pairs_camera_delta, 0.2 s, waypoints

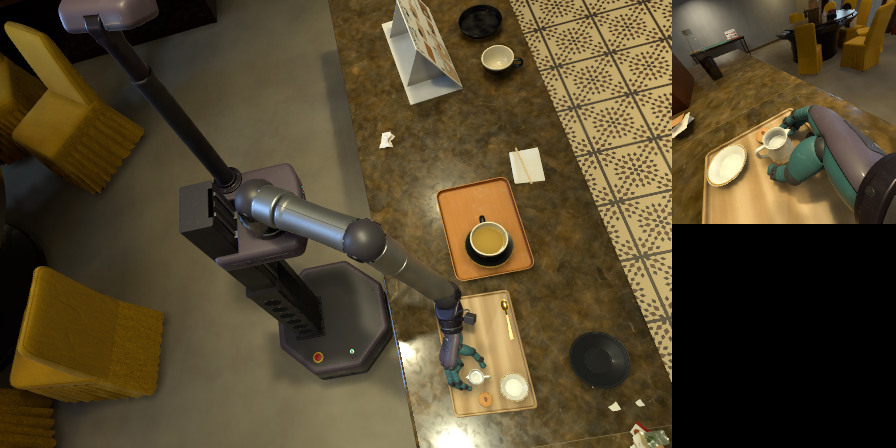R 376 412 1407, 70 66 25, -63 75 -20, 57, tips 15 11 124, 24 83 126, 6 83 125, -10 40 66, -22 39 60. Base. Camera 1532, -21 -41 -89

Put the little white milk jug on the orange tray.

position x=+0 y=+0 z=+0 grip=-2 thumb thumb_x=+0 thumb_y=+3 thumb_z=+1 index index_x=+0 index_y=-3 index_z=+0 middle middle_x=+0 middle_y=-2 middle_z=+1 ring ring_x=+0 ring_y=+0 ring_z=+0 little little_x=+0 little_y=+0 little_z=+0 | base forward=+0 left=+0 turn_left=+0.0
